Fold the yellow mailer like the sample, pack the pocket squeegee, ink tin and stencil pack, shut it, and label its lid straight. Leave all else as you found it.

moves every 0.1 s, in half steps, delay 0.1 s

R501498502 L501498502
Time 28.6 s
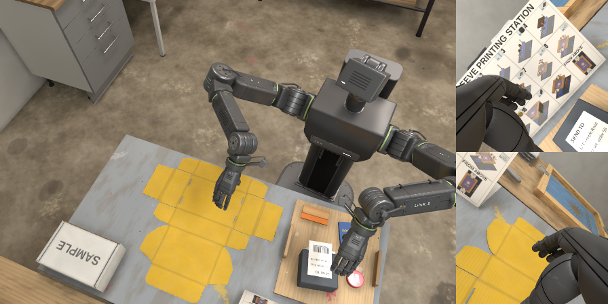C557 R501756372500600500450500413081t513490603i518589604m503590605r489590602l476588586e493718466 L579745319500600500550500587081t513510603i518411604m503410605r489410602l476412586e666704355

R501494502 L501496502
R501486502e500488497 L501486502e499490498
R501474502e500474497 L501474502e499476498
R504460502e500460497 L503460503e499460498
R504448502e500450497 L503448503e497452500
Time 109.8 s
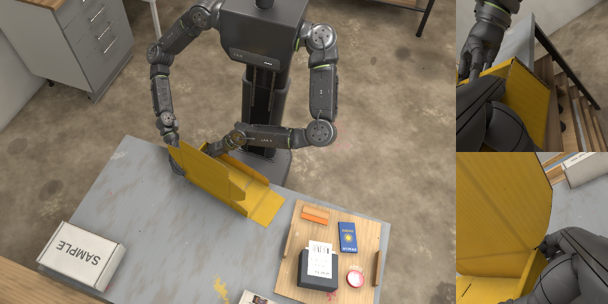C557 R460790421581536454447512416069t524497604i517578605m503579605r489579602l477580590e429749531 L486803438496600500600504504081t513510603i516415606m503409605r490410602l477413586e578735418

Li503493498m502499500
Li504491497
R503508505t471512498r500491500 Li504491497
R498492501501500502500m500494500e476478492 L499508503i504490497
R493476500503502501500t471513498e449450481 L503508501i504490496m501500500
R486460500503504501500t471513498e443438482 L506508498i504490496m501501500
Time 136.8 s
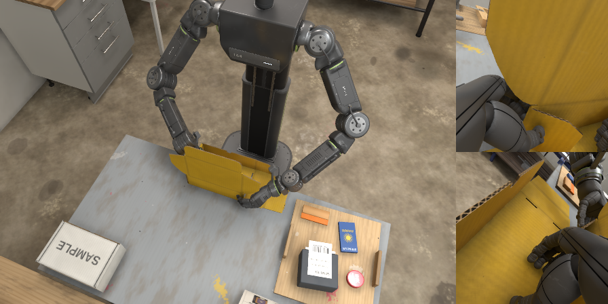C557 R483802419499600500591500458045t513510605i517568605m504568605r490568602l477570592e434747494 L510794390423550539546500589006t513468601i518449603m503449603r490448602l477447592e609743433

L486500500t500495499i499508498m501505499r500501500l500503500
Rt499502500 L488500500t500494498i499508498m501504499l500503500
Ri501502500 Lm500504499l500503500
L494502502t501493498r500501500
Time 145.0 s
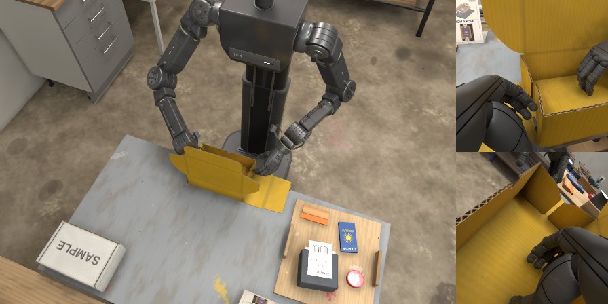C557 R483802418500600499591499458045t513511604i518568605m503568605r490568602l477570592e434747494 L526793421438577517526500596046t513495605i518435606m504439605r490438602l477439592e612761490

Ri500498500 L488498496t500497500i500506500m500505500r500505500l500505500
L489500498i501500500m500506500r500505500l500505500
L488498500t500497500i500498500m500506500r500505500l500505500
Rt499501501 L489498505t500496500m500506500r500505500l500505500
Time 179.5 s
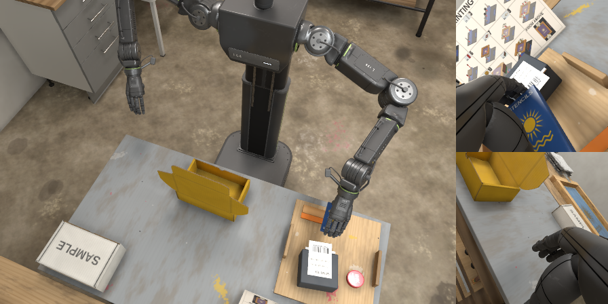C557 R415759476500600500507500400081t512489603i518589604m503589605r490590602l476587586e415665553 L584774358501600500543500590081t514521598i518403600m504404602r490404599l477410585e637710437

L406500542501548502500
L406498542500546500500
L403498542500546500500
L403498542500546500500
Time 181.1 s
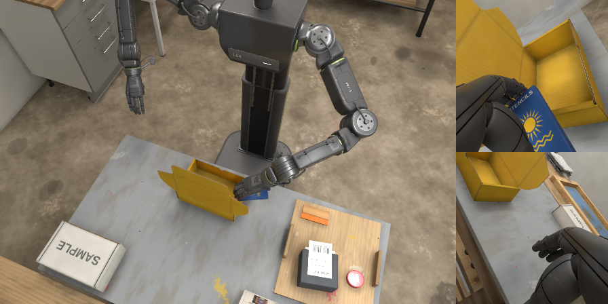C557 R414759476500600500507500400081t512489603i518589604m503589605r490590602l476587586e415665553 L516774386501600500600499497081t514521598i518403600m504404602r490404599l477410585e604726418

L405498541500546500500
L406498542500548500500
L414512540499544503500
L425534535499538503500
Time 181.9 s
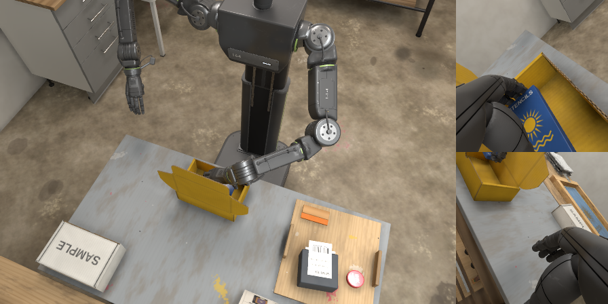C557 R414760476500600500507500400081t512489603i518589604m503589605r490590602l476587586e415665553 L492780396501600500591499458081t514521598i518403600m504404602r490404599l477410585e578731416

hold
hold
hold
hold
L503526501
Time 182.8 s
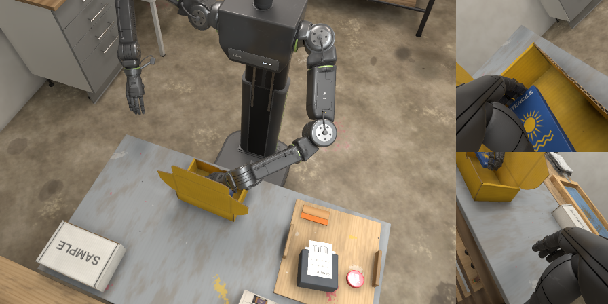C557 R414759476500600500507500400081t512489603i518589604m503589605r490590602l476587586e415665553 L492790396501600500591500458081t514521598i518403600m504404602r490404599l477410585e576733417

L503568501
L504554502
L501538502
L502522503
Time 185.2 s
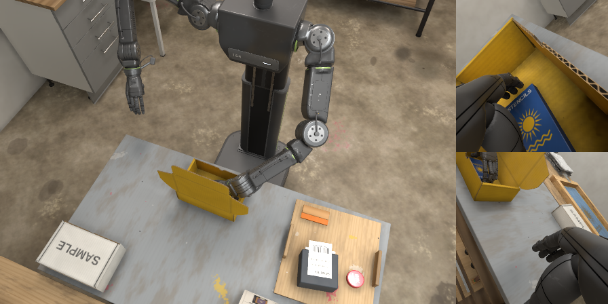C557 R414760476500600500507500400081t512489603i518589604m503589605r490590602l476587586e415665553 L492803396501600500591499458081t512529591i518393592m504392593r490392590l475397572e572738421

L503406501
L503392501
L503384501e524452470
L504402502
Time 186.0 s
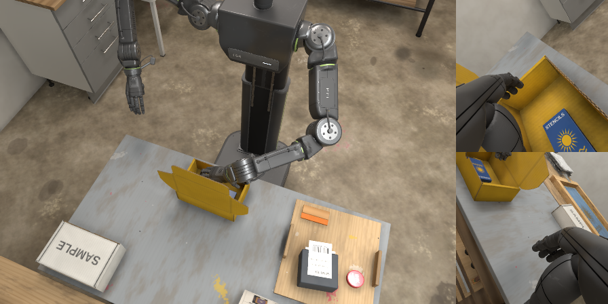C557 R414760476500600500507500400081t512489603i518589604m503589605r490590602l476587586e415665553 L492777396501600500591499458081t512529591i518393592m504392593r490392590l475397572e579728414

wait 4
L504500502
hold
hold
hold
L529498493500486500500t500495504i500505504m500505504r500505504l501505505
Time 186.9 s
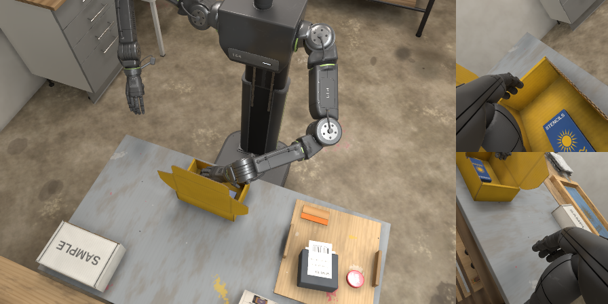C557 R414760476500600500507500400081t512489603i518589604m503589605r490590602l476587586e415665553 L492777396501600500591499458081t512529591i518393592m504392593r490392590l475397572e579729415

L557498484500470500500t500490508i500510508m500511508r500511508l501510509
L577496479500458500500t500489508i500511508m500512508r500512508l501510509
L584496479498456501500t500491505i500512508m500512508r500512508l501510508
L584496479498456501500t500495503i500513507m500512506r500512505l501510507
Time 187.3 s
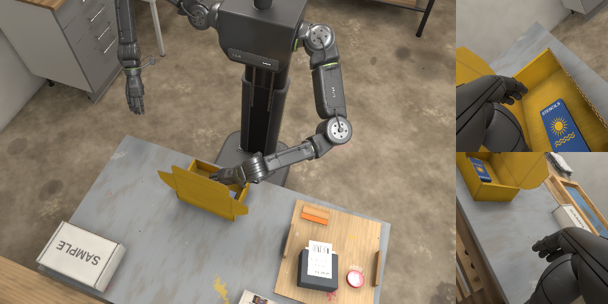C557 R414759476500600500507500400081t512489603i518589604m503589605r490590602l476587586e415665553 L502776392501600500597499478081t512518599i518404601m504404602r490405599l476408582e591729416

L584496479500456500500t500496502i500509504m500511503r500510503l500505503
L584496479500454500500t500496502i500507502m500505501r500504501l500503502
L583496477500454500500t500493503m500503500r500503500
L583496477500456500500t500495502i500502500
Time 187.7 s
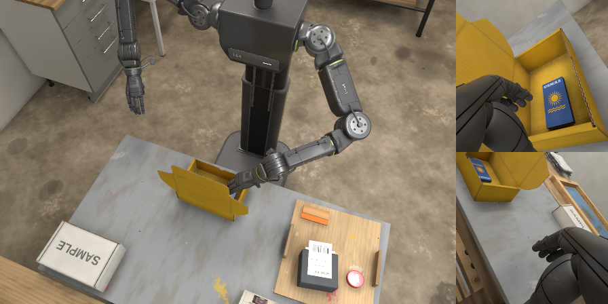C557 R414760476500600500507500400081t512489603i518589604m503589605r490590602l476587586e415665553 L516776388500600500600500504081t512513602i518415605m504414605r490413602l477413586e606727420

L584498479500456500500t500495502l500502501
L582496480500456500500t500496501l500502501
L582498480500456500500
L581496478500456500500
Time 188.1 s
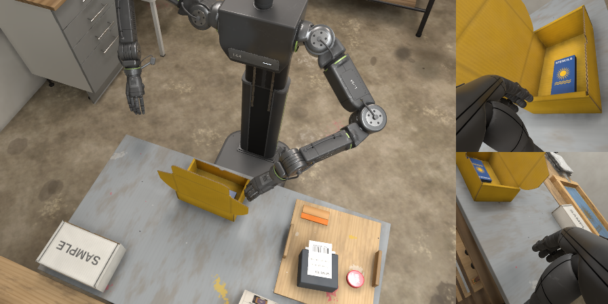C557 R415759476500600500507500400081t512489603i518589604m503589605r490590602l476587586e415665553 L530775385500600500595500530079t512507604i518416605m504415605r490415602l477415587e618724425

L583496477500454500500t500499500
L582498480500454500500
L583496477500456500500
L581496478499456498500
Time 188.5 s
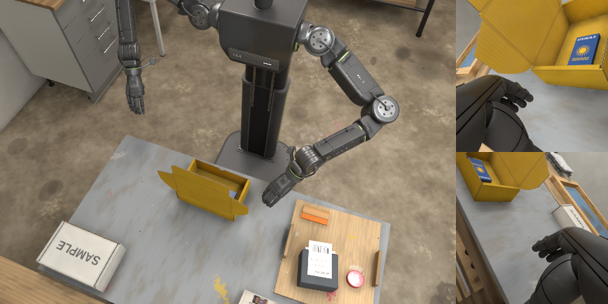C557 R415759476500600500507500400081t512489603i518589604m503589605r490590602l476587586e415665553 L544775381500600500584500555078t512506604i518416605m504415605r490415602l477415587e627720431

L581496478499456498500
L582496480499456498500
L584496479500454500500
L582496480500454500500
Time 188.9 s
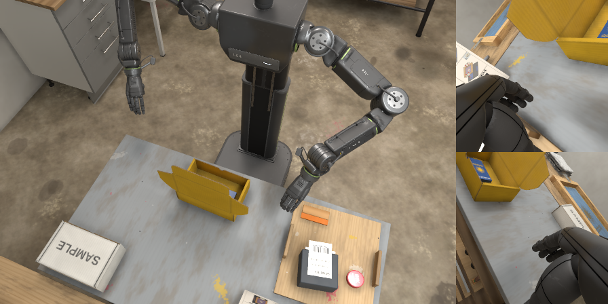C557 R415759476500600500507500400081t512489603i518589604m503589605r490590602l476587586e415665553 L556774377500600500569500572078t512506604i518416605m504415605r490415602l477415587e633716434

L581498478500456500500
L581500478499456498500
L580510479499456498500
L566538483499464498500
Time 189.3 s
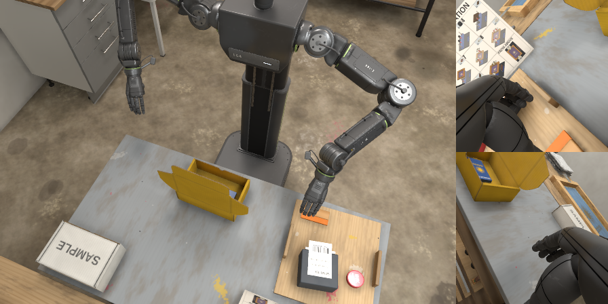C557 R415759476500600500507500400081t512489603i518589604m503589605r490590602l476587586e415665553 L572775373500600500544500590078t512506604i518416605m504415605r490415602l477415587e639711439

L547564488500474500500e497514502
L527558494500486500500e494516499
L513534498
hold
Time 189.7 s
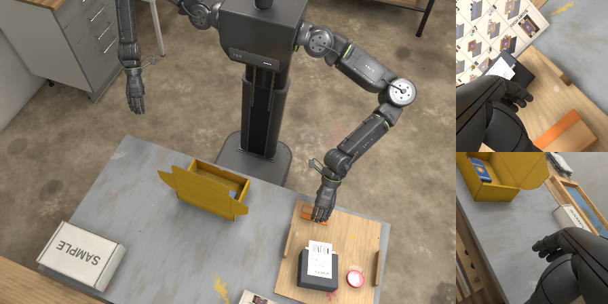C557 R415759476500600500507500400081t512489603i518589604m503589605r490590602l476587586e415665553 L578784371500600500534500594078t512506604i518415605m504415605r490415602l477415587e639713440

hold
hold
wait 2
L500498500
hold
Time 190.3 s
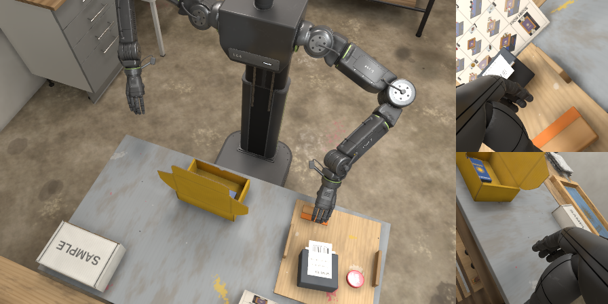C557 R415759476500600500507500400081t512489603i518589604m503589605r490590602l476587586e415665553 L578784371500600500534500594078t512506604i518415605m504415605r490415602l477415587e638713440

L498498501
hold
hold
hold
L501524502
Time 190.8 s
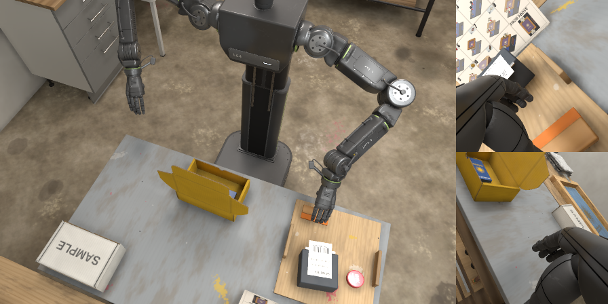C557 R415759476500600500507500400081t512489603i518589604m503589605r490590602l476587586e415665553 L578784371500600500534500594078t512506604i518415605m504415605r490415602l477415587e638713440

L499548503
L499562503
L499562503
L499556503
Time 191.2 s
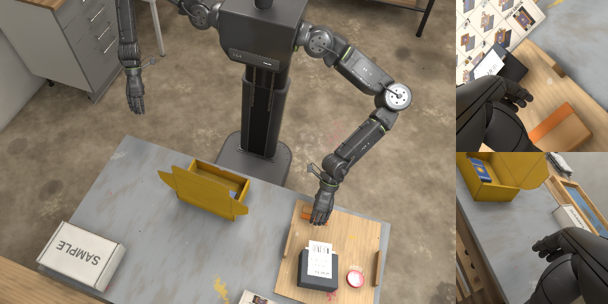C557 R415759476500600500507500400081t512489603i518589604m503589605r490590602l476587586e415665553 L578793371500600500534500594078t512506604i518415605m504415605r490415602l477415587e636718439

L501548502
L501532502
hold
hold
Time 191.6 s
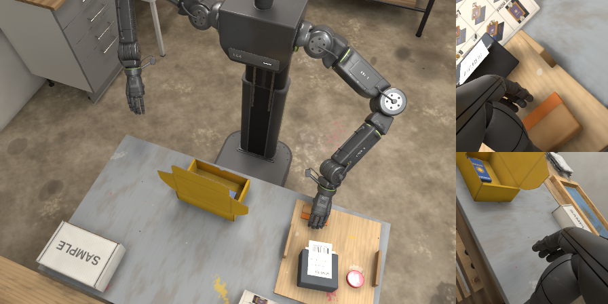C557 R415759476500600500507500400081t512489603i518589604m503589605r490590602l476587586e415665553 L578799371500600500534500594078t512506604i518415605m504415605r490415602l477415587e634722439

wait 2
Lt500494500i500507500m500505500r500506500l500499500
hold
Lt500494500i500506500m500505500r500506500
Lt500495500i500506500m500505500r500506500l500504502
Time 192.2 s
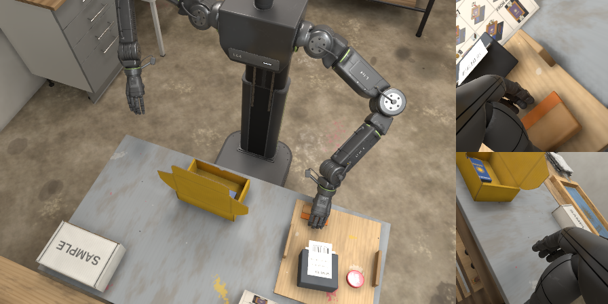C557 R415759476500600500507500400081t512489603i518589604m503589605r490590602l476587586e415665553 L578799371500600500534500594068t513501604i518422605m504419605r490420602l477415587e634722439

Lt500494500i500507500m500505500r500506500l500504502
Lt500494500i500506500m500505500r500505500l500504502
Lt500494500i500506500m500505500r500505500l500504502
Lt500495500i500506500m500505500r500505500l500504502
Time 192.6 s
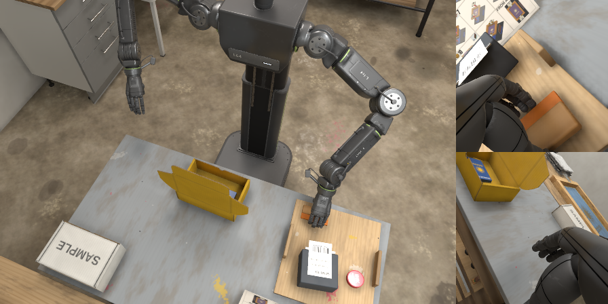C557 R415759476500600500507500400081t512489603i518589604m503589605r490590602l476587586e415665553 L578799371500600500534500594056t513495604i518429605m504424605r490426602l477419590e634722439

Lt500500501i500501500m500505500r500505500l500504502
Lm500505500r500505500l500505501
Lm499505500r499500500l500505501
Lt500502499m499505500l500505500
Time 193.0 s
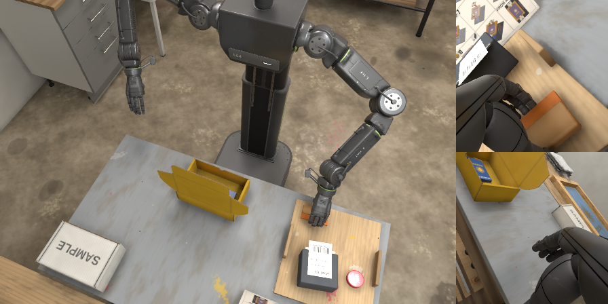C557 R415759476500600500507500400081t512489603i518589604m503589605r490590602l476587586e415665553 L578799371500600500534500594053t513496605i518430605m504431605r490432602l477426592e634722439

Lt500500499i500501500m499500500r500501500l500506500
Lt500492500i500505500m500501500r500501500l500506500
Lt501483500i500509500m501502500r500502500
Lt501482499i499509499m501504499r500502500
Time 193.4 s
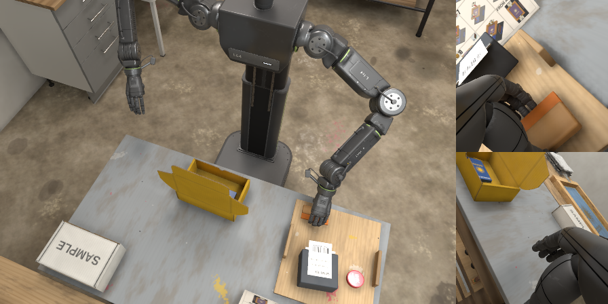C557 R415759476500600500507500400081t512489603i518589604m503589605r490590602l476587586e415665553 L578799371500600500534500594052t513496604i518431605m503432605r489432602l477433592e634722439

Lt500481499i499512499m501507499l500502500
Lt500482498m500508498r500503500l500503500
hold
Lm500507499
Lt500481498
hold
L501486502
L501464502
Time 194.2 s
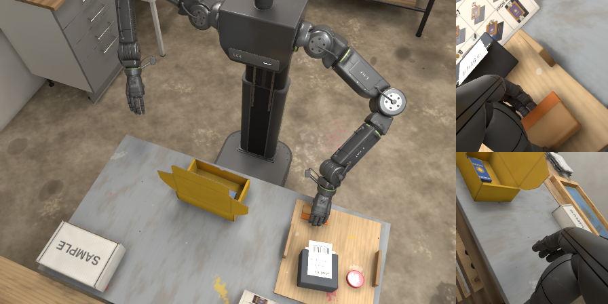C557 R415759476500600500507500400081t512489603i518589604m503589605r490590602l476587586e415665553 L578799371500600500534500594049t513494605i517433605m503433606r489433602l477437592e634721439

L501434502
L499410503
L499394503
L499386503
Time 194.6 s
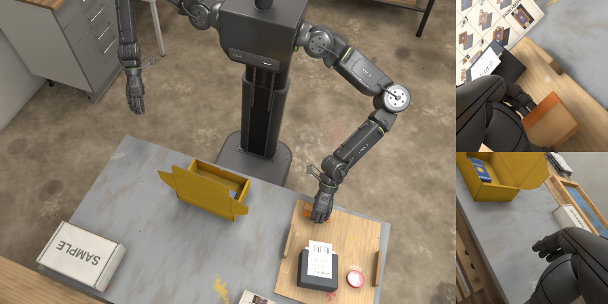C557 R415759476500600500507500400081t512489603i518589604m503589605r490590602l476587586e415665553 L578788371500600500534500594049t513494605i517433605m503433606r489433602l477437592e638714440

L499406503
L501440502
hold
L500492500
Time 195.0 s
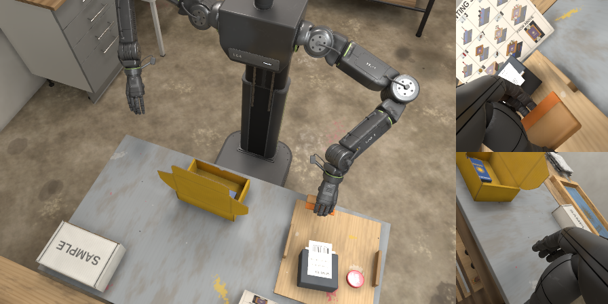C557 R415759476500600500507500400081t512489603i518589604m503589605r490590602l476587586e415665553 L578774371501600500534500594049t513494605i517433605m503433606r489433602l477437592e640708440

hold
hold
L473498510500516500500
L445498519500530500500
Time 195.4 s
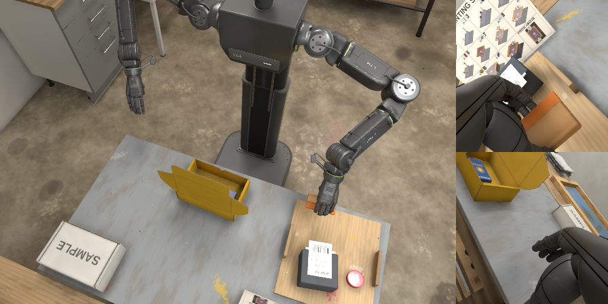C557 R415759476500600500507500400081t512489603i518589604m503589605r490590602l476587586e415665553 L577774371500600500534500594049t513494605i517433605m503433606r489433602l477437592e640709440

L423498524500540500500
L417500526500542500500
L414500525500544500500e471524474
L415500527500544500500
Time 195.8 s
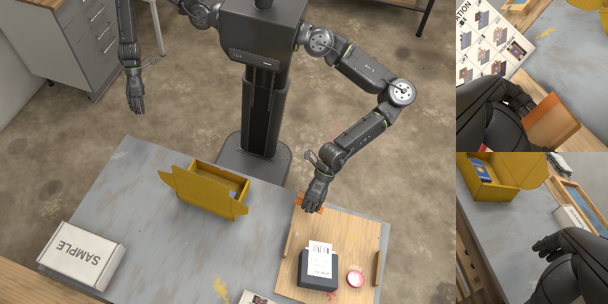C557 R415759476500600500507500400081t512489603i518589604m503589605r490590602l476587586e415665553 L565774374501600500554499584049t513494605i517433605m503433606r489433602l477437592e636713437

L417498526501544502500
L417498526501544502500
L417498526501544502500
L417498526498544501500
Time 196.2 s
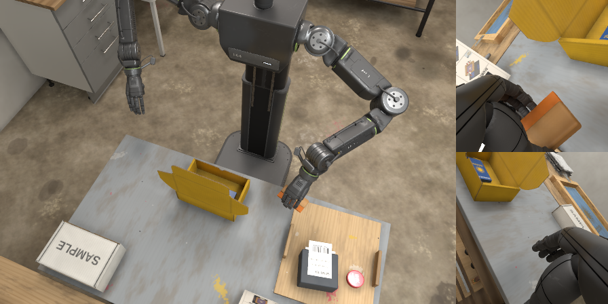C557 R415759476500600500507500400081t512489603i518589604m503589605r490590602l476587586e415665553 L550774378501600500574499567049t513494605i517433605m503433606r489433602l477437592e629718432

L417498526498544501500
L417500526500544500500
L417498526501544502500
L417498526501544502500
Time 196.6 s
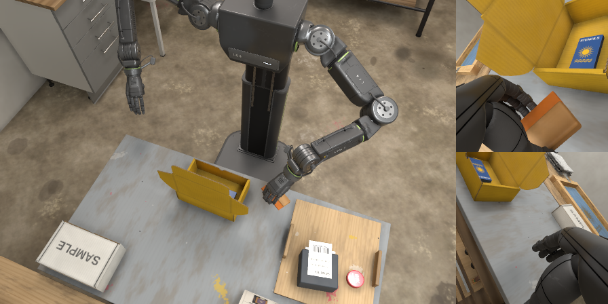C557 R414759476500600500507500400081t512489603i518589604m503589605r490590602l476587586e415665553 L536774383501600500589499545049t513494605i517433605m503433606r489433602l477437592e621723426

L417498526501544502500
L417498526500544500500t499481498
L418498527500544500500
L418498527498544501500
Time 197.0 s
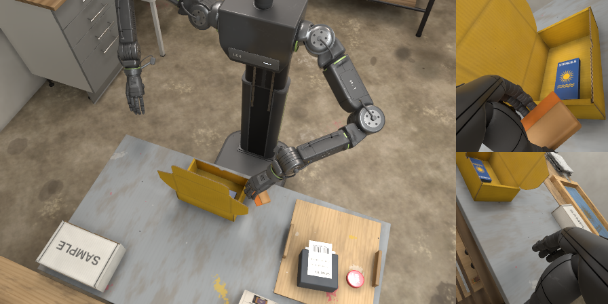C557 R414759476500600500507500400081t512489603i518589604m503589605r490590602l476587586e415665553 L521774387501600500598499521049t512494605i517433605m503433606r489433602l477437592e609726421

L418498527498544501500
L417498526500544500500
L417498526501544502500e413504476
L417498526501544502500e409500478
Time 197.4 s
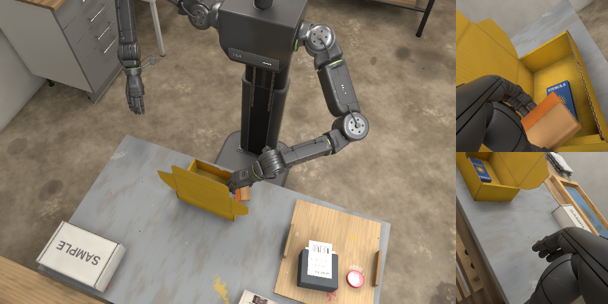C557 R414759476500600500507500400081t512489603i518589604m503589605r490590602l476587586e415664553 L506774391501600500600499494049t512494605i517433605m503433606r489433602l477437592e595728417

L418498525499544503500
L421502525498542501500
L429522523500538500500
L443540518500530500500
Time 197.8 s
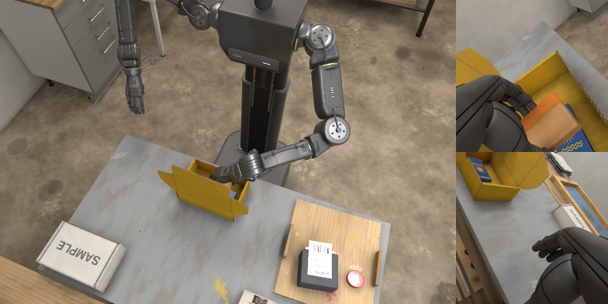C557 R414760476500600500507500400081t512489603i518589604m503589605r490590602l476587586e415665553 L494774395500600500596500472049t512494605i517433605m503433606r489433602l477437592e583728415

L464538514500520500500
hold
L498506504t501481498i500510498
hold
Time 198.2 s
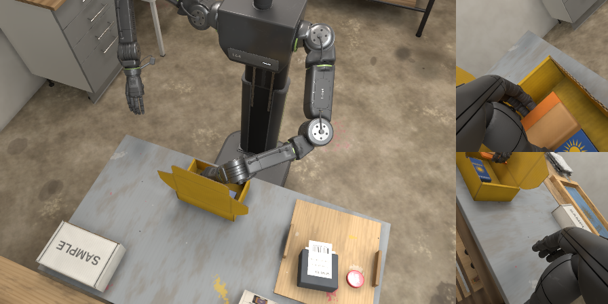C557 R414760476500600500507500400081t512489603i518589604m503589605r490590602l476587586e415664553 L485780397501600501591499458049t512494605i517433605m503433606r489433602l477437592e572730416

hold
hold
L503530501
L503562501
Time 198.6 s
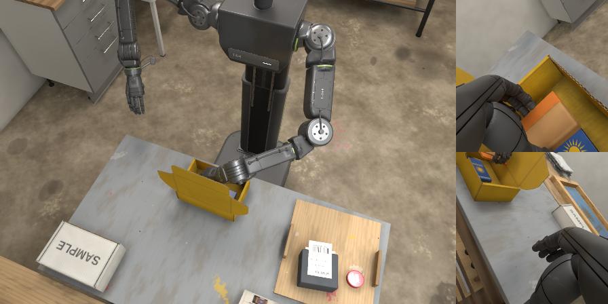C557 R414760476500600500507500400081t512489603i518589604m503589605r490590602l476587586e415665553 L486781397501600500591499458049t512494604i518433605m503433606r489433602l477437592e572731416

L503580501
L503580501
L503564501
L504546502
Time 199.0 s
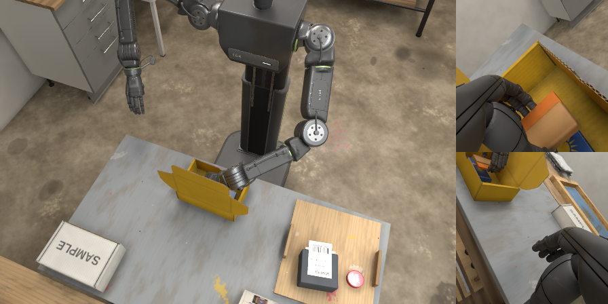C557 R414760476500600500507500400081t512489603i518589604m503589605r490590602l476587586e415664553 L486794397501600501591499458049t512494604i518433605m503433606r489433602l477437592e568736420

L504526502498500501500
hold
Lt502480499m501507498
hold
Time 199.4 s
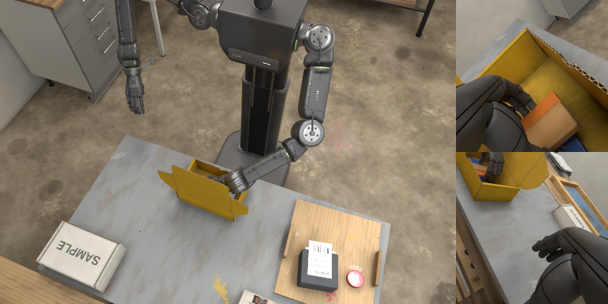C557 R414760476500600500507500400081t512489603i518589604m503589605r490590602l476587586e415664553 L486798397501600500591499458049t512495604i518433605m503433606r489433602l477437592e568737421

hold
hold
hold
hold
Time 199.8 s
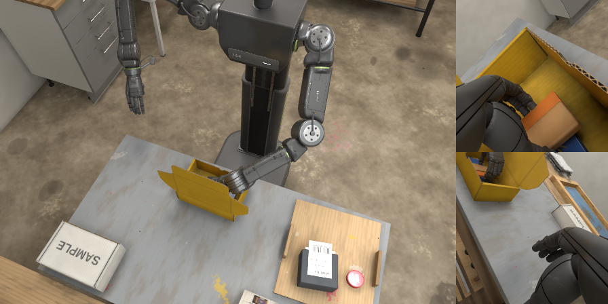C557 R414760476500600500507500400081t512489603i518589604m503589605r490590602l476587586e415665553 L486798397501600500591499458049t513495605i518433605m504433605r489433602l477437592e568737421

hold
Lt500490500i500505500m500503500r500501500
Lt500500499i500501500m500501500r500500501
Lt500501500i500499500m500499500r500499500l500499500
Lt500501500i500498500m500498500r500498500l500498500
Lt500501501i500497500m500497500r500497499l500497500
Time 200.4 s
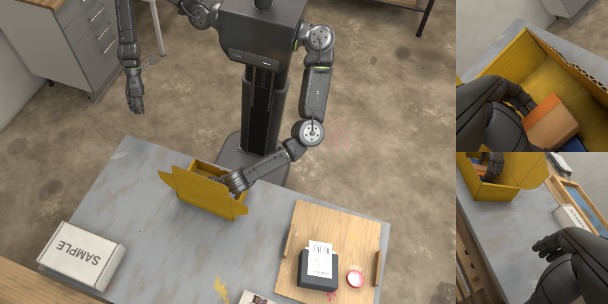C557 R414760476500600500507500400081t512489603i518589604m503589605r490590602l476587586e415665553 L486798397501600500591499458053t513497604i518432605m504432605r489433603l477437592e568737421

Lt500502500i500497500m500497500r500497500l500496500
Lt500507500i500490500m500489500r500489500l500490500
Lt500505500l500487498
Lt500502500
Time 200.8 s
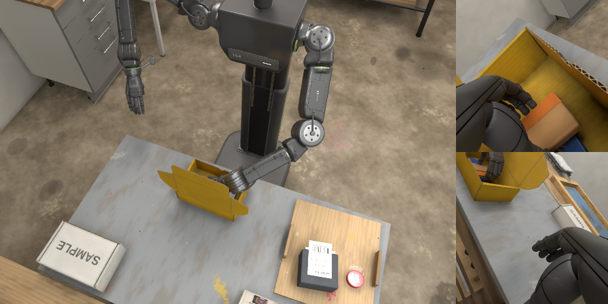C557 R414760476500600500507500400081t512489603i518589604m503589605r490590602l476587586e415665553 L486798397501600500591499458065t513502605i518425605m504425606r489425603l477428592e568737421

Lt500498500l500494498
hold
hold
hold
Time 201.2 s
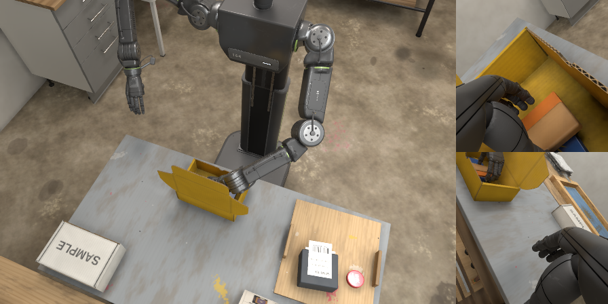C557 R414760476500600500507500400081t512489603i518589604m503589605r490590602l476587586e415665553 L486798397501600500591499458068t513501605i518421605m504420605r489420602l478421590e568737421

hold
L504488502
L504470502
L503446501
L503424501e518470476
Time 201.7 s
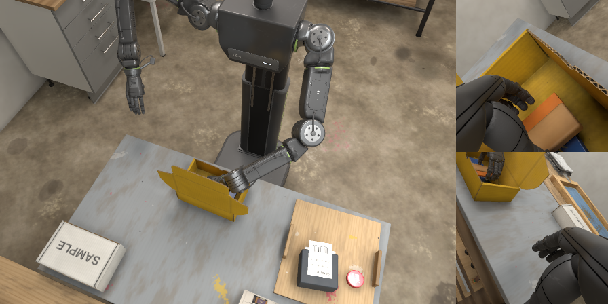C557 R414760476500600500507500400081t512489603i518589604m503589605r490590602l476587586e415665553 L486797397501600500591499458068t513501605i518421605m504420605r489420602l477420590e569736420

L503410501e519462474
L503404501
L503420501
L502450503
